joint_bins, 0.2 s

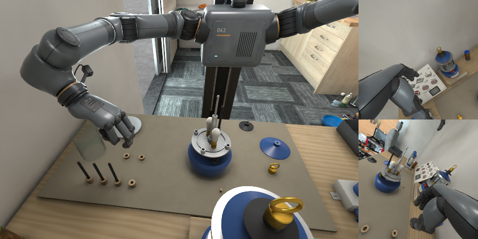R joints 77 71 -65 58 134 -80 -68, 652 -363 221, 4 12 -99, 32 94 13, 31, tips 16 23 123, 26 70 125, 6 70 125, -13 40 67. L joints 108 56 -57 66 -100 97 -148, 610 120 500, -1 0 -100, -100 0 1, 96, tips 17 13 122, 29 -106 123, 6 -107 125, -18 -107 121. Torso joints 651. Base. Camera 952 -176 562, -75 -7 -66, -8 100 -2

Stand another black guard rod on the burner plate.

120 125 131 109 124 135 126 81 128 128 128 128 128 128 128 128 128 128 128 128 128 128 128 128 128 128 128 255 128 128 128 128 128 128 128 128 128 128 128 128 128 128 128 128
